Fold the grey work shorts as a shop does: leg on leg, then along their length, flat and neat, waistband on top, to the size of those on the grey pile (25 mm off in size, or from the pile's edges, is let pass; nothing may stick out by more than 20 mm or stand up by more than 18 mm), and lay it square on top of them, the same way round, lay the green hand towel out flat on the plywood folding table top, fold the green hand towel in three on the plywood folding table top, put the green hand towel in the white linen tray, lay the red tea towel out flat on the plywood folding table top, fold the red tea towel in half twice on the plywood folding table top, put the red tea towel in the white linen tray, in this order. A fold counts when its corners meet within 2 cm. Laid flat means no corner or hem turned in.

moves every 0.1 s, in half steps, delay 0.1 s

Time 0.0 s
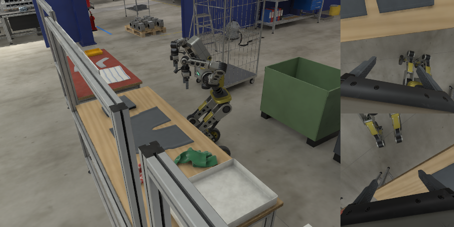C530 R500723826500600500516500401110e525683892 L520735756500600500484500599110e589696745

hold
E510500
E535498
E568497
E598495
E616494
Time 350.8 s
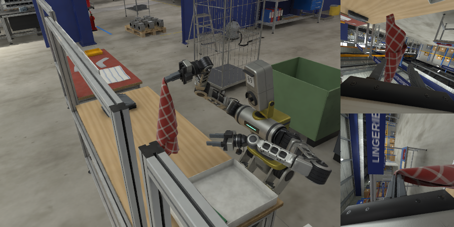C530 R491628545410517461501593538002e541674613 L540703525407514533467500406056e648706464

hold
hold
hold
hold
hold
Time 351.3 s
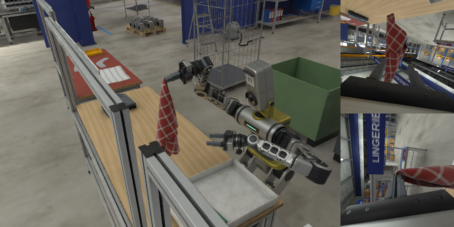C530 R491628545410517461501593538002e541674613 L540703525407514533467500406056e648706464

hold
hold
hold
hold
hold
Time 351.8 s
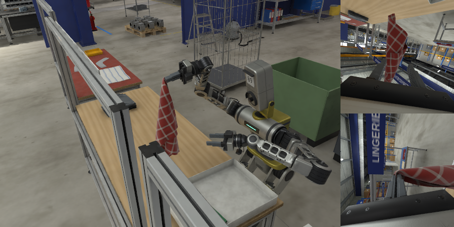C530 R491628545410517461501593538002e541674613 L540703525407514533467500406056e648706464

hold
hold
hold
hold
hold
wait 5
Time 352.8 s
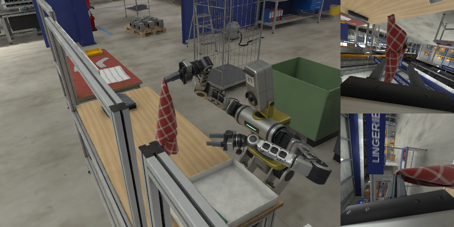C530 R491628545410517461501593538002e541674613 L540703525407514533467500406056e648706464

hold
hold
hold
hold
hold
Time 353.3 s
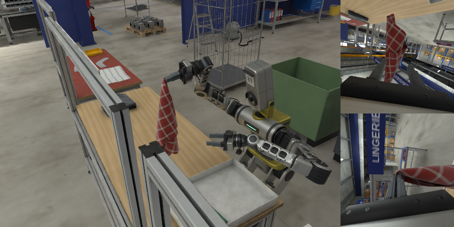C530 R491628545410517461501593538002e541674613 L540703525407514533467500406056e648706464

hold
hold
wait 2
R501502503490506499500
R501506504482512498500
R501508504480516497500
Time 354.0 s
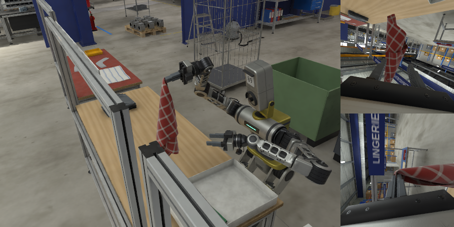C530 R491628546408516463503594533002e540674613 L540703525407514533467500406056e648706464

R501508504480516497500
R501508503480516496500e504496499
R501508503478516495500e508490503
R503506505478516497500e507494498
R503506505480514497500
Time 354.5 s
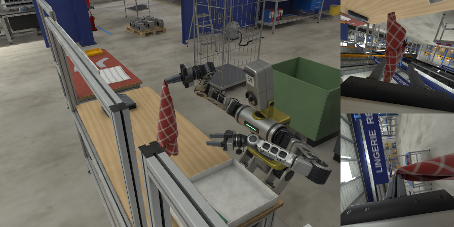C530 R491630547404513475510599512002e541674612 L540703525407514533467500406056e648706464

R501506503480514497500e506496494
R501508503480516496500
R501508504480516496500e509494492
R501508504480516497500e507496492
R501508504480516497500e506500487
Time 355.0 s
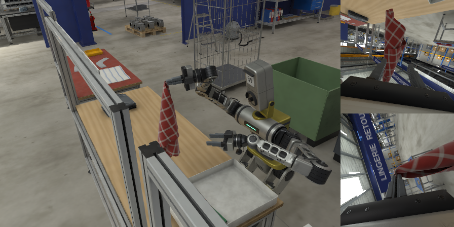C530 R492632548402512487513599492002e542673610 L540703525407514533467500406056e648706464

R501508504480514496500e508502484
R501508504478514495500
R503506503478516497500
R503506503480516497500e513494487
R501508503480516497500
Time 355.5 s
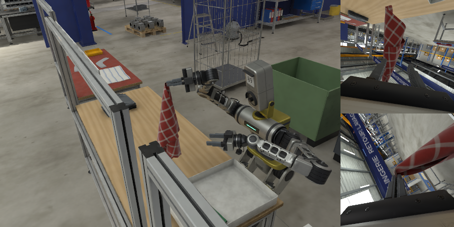C530 R492634549401514499513594470002e545673606 L540703525407514533467500406056e648706464

R500508506480516497500
R501508504480514497500
R503506503480514497500
R503506503480516497500e511512466
R501504504482514496500e509522459
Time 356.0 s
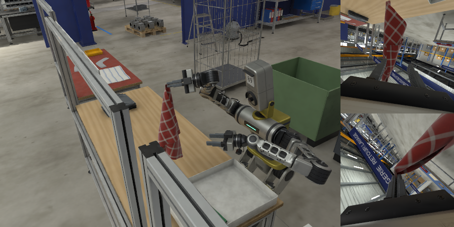C530 R492636550402517509511587452002e548672602 L540703525407514533467500406056e648706464

R497504501489508496500
R499502502 L500500500
hold
hold
hold
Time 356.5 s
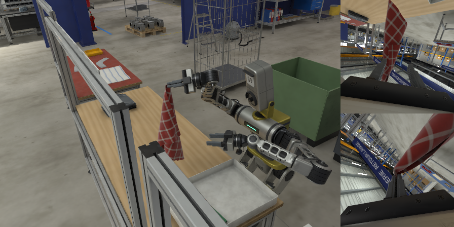C530 R492637551403520514509582444002e549675596 L540703525407514533467500406056e648706464

hold
hold
hold
hold
hold
hold
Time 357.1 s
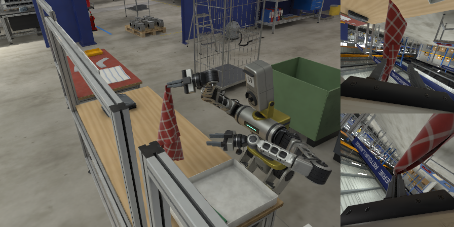C530 R492637551403520514509582444002e549675596 L540703525407514533467500406056e648706464

hold
hold
hold
hold
hold
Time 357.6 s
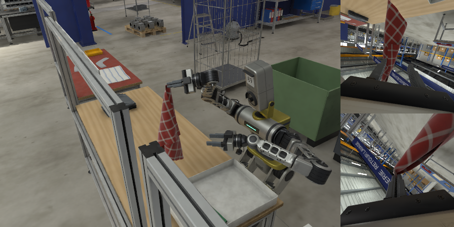C530 R492637551403520514509582444002e549675596 L540703525407514533467500406056e648706464

hold
hold
hold
hold
hold
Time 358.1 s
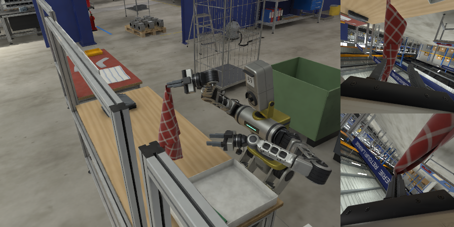C530 R492637551403520514509582444002e549675596 L540703525407514533467500406056e648706464

hold
hold
hold
hold
hold
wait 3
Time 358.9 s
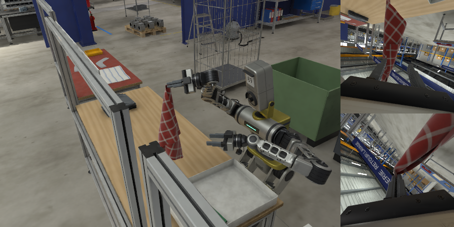C530 R492637551403520514509582444002e549675596 L540703525407514533467500406056e648706464

hold
hold
hold
hold
hold
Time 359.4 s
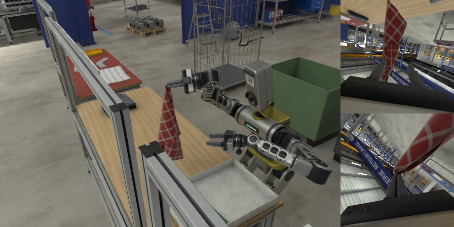C530 R492637551403520514509582444002e549675596 L540703525407514533467500406056e648706464

hold
hold
hold
hold
hold
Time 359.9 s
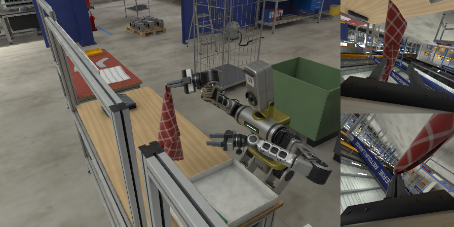C530 R492637551403520514509582444002e549675596 L540703525407514533467500406056e648706464

hold
hold
hold
hold
hold
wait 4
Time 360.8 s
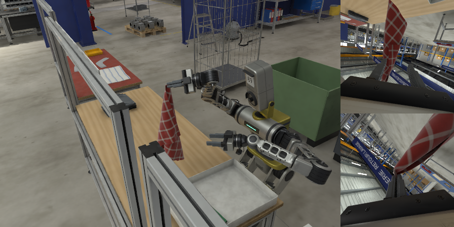C530 R492637551403520514509582444002e549675596 L540703525407514533467500406056e648706464

hold
hold
hold
hold
hold
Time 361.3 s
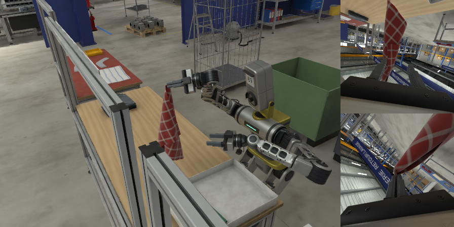C530 R492637551403520514509582444002e549675596 L540703525407514533467500406056e648706464

hold
hold
hold
hold
hold
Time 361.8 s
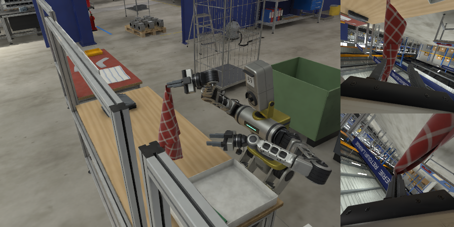C530 R492637551403520514509582444002e549675596 L540703525407514533467500406056e648706464

hold
hold
hold
hold
hold
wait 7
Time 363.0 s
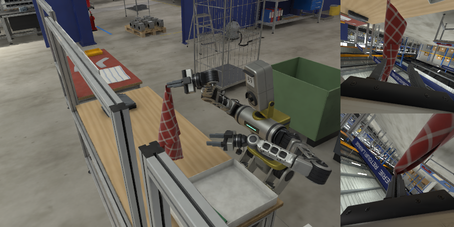C530 R492637551403520514509582444002e549675596 L540703525407514533467500406056e648706464

hold
hold
hold
hold
hold
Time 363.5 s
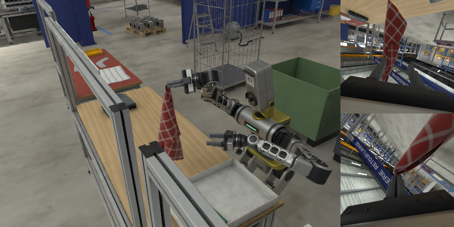C530 R492637551403520514509582444002e549675596 L540703525407514533467500406056e648706464

hold
hold
hold
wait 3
L496506526500488500495
L490510549499476502490
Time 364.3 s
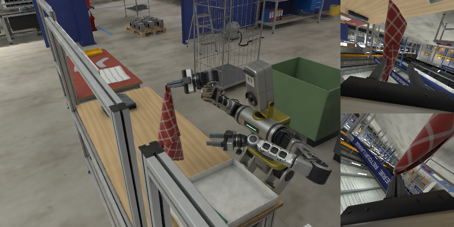C530 R492637550403520514509582444002e549675596 L540703526406514532468500405056e648706464

L485506558501470504500
L484504556502466507495e384478533
L480506554502466507500e375470553
L476504553501464504497e374466568
L472506547501464504500e381466587
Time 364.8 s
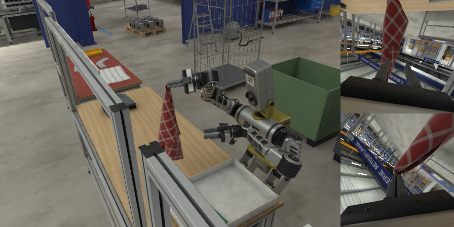C530 R492637551403520514509582444002e549675596 L536705542401510503497500400038e621702471

L467506544499464504500e394470598
L460504539499464504500e411470603
L454506535499464502496e432458608
L451504528499464502500e451450608
L451502522499468504500e467458599
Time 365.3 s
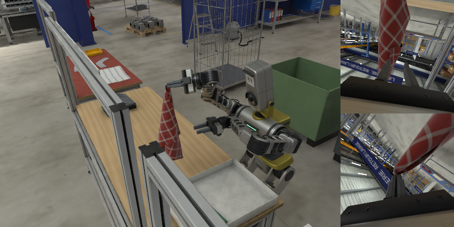C530 R492637551403520514509582444002e549675596 L524706553405507469531500405034e594692497

L468502513499482502500e484478560
L491500503500494500500
hold
hold
hold
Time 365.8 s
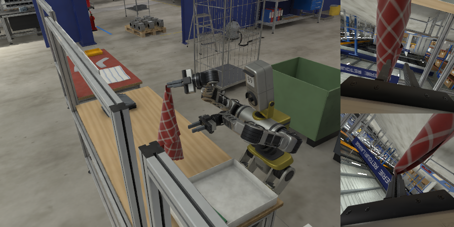C530 R492637550403520514509582444002e549675596 L519706555410505457543500410034e589687511

hold
hold
hold
hold
hold
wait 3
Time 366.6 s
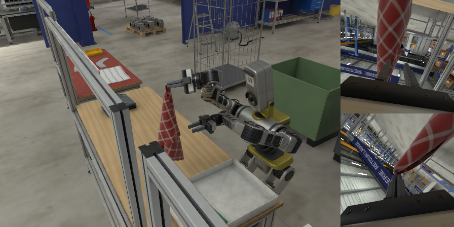C530 R492637551403520514509582444002e549675596 L519706555410505458543500410034e589687511

hold
hold
hold
hold
hold
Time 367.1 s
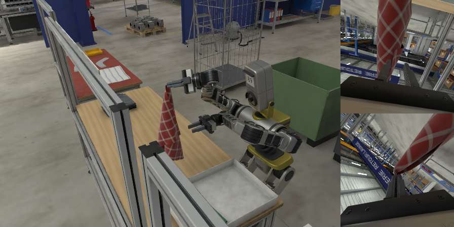C530 R492637551403520514509582444002e549675596 L519706555410505457543500410034e589687511

hold
hold
hold
hold
hold
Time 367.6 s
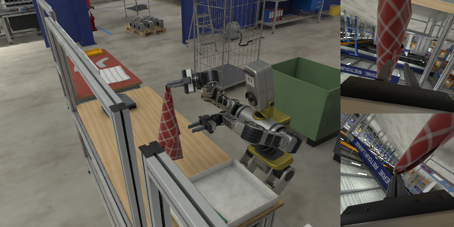C530 R492637551403520514509582444002e549675596 L519706555410505457543500410034e589687511

hold
L491504495e503496499
L483506488e504492499
L479506487e505492497
L479506487e504492499
L479504487e503496497
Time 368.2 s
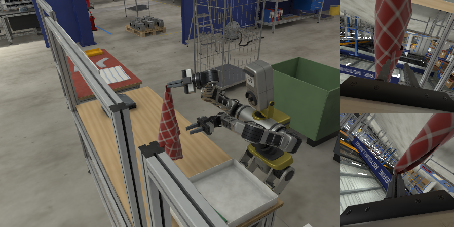C530 R492637550403520514509582444002e549675596 L515708552410505457543500410034e590686511

L479504487
L477504488
L477502488
L478502489
L478502489
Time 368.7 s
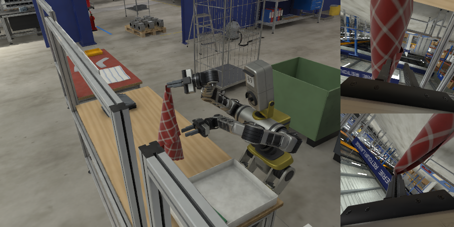C530 R492637551403520514509582444002e549675596 L509708549410505457543500410034e590686510

L476502490
L478502491
L478500491
L478500491
hold
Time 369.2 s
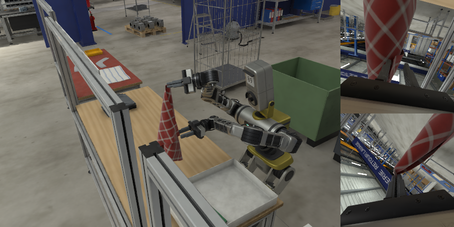C530 R492637551403520514509582444002e549675596 L503709546410505457543500410034e589688510

L496500499
hold
hold
hold
hold
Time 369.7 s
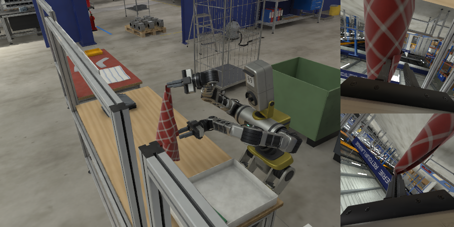C530 R492637551403520514509582444002e549675596 L502709546410505457543500410034e589689510

hold
hold
hold
hold
hold
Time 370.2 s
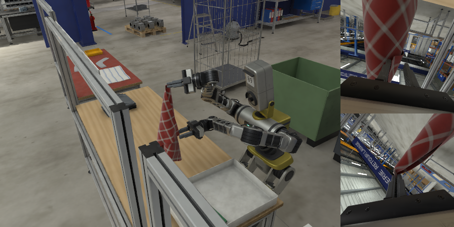C530 R492637551403520514509582444002e549675596 L502709546410505458543500410034e589689510

hold
hold
hold
hold
hold
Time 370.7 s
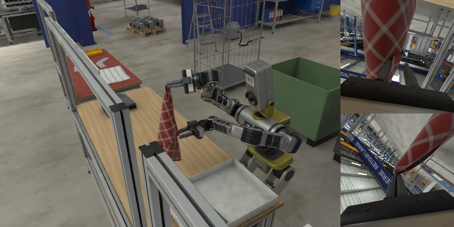C530 R492637551403520514509582444002e549675596 L502709546410505457543500410034e589689510

hold
hold
hold
hold
hold
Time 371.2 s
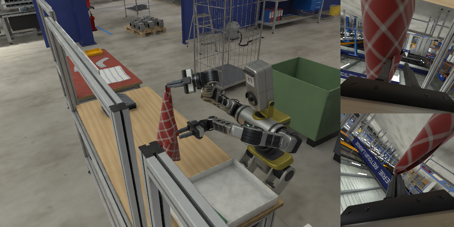C530 R492637551403520514509582444002e549675596 L502709546410505457543500410034e589689510

hold
hold
hold
hold
hold
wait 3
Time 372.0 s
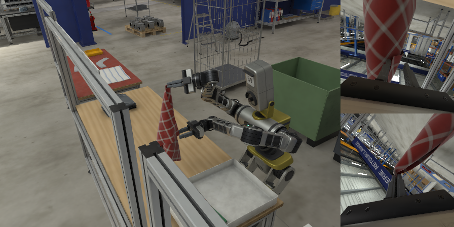C530 R492637551403520514509582444002e549675596 L502709546410505457543500410034e589689510

hold
hold
hold
hold
hold
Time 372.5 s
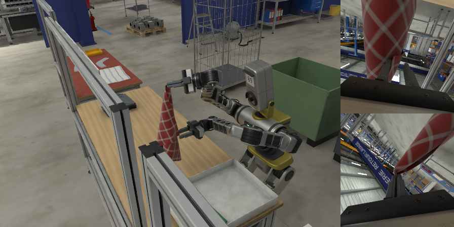C530 R492637551403520514509582444002e549675596 L502709546410505458543500410034e589689510

hold
L499500502500500500493
L498500506500500500487
L496500507
L496500505500500500494
L498500506
L498500506500500500494
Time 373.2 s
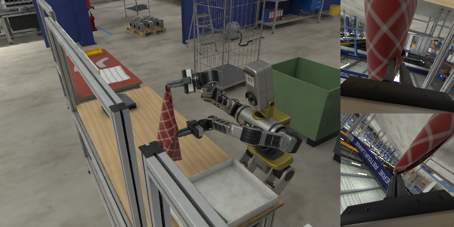C530 R492637551403520514509582444002e549675596 L501709547410505457543500410015e588689511

L496500505
L496502505500500500491
L497502508
L497500508
hold
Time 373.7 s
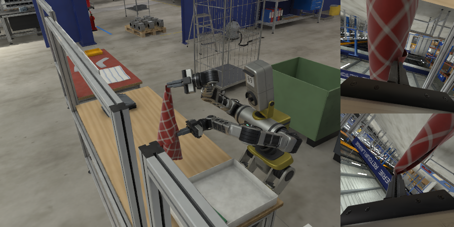C530 R492637551403520514509582444002e549675596 L500709548410505457543500410002e587690513

hold
hold
hold
hold
hold
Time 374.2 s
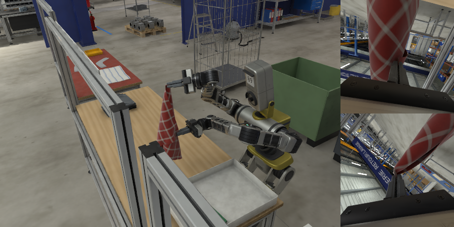C530 R492637551403520514509582444002e549675596 L500709549410505458543500410002e587690513

hold
hold
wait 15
R502500501513494498500 L505498491495504496500
R502502501528488499500e489496522 L512498483491506491500
R501504503532486498500 L515498480491504491500
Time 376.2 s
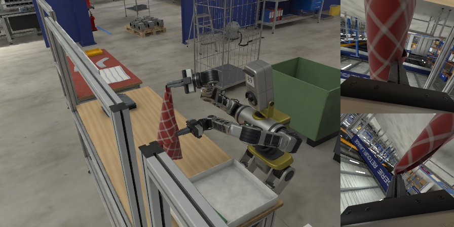C530 R493637551403520512511586450002e549675597 L501709548409506459541497409002e588689512

R501504503531486496500e490488530 L515496480490504492500e521480480
R501504503531484496500 L513494479489506490500
R503504503533484496500e496486532 L516494478489506490500
R501506503533484496500 L515494480491504491500
R503504503533486496500e501484528 L516494478491504491500
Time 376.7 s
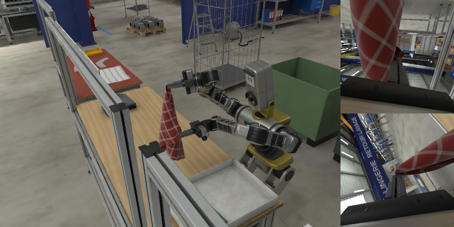C530 R493638551402520505518596478002e546672605 L505708542408510462536485408002e594684505

R503506503533486496500 L515492480488506492500
R503504503531484496500 L518492478488506492500
R502506501531484496500 L516492478489504490500
R503506503533484496500 L516490478491504491500
R506506502533484496500 L516490478491506491500
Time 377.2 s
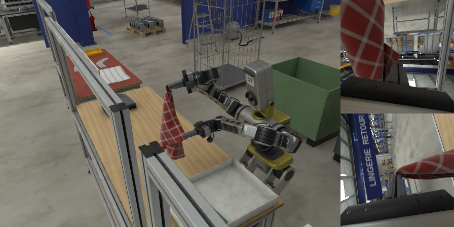C530 R494640552403523496522596515002e545670612 L509705536407514466529471409002e601681499

R506506502532484498500 L516488478489506490500
R504506501532484500500 L515490480489506490500
R503506503531484502500 L515490480489504490500
R505506504531482502500 L516488478489504490500
R505508504531482502500 L518486478487506489500e536484487
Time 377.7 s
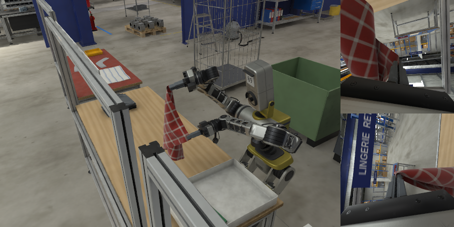C530 R495642552404526489518586547002e543670616 L514702530407520469521460411002e609678493

R505508504529482501500 L518484478487506489500e538484487
R506508502528480503500 L518482478489506490500e535488484
R507508504530480504500 L516482478489506490500e535490484
R507510504531482502500 L516480478489506490500e536490487
R508508503531482502500 L518480477489506490500
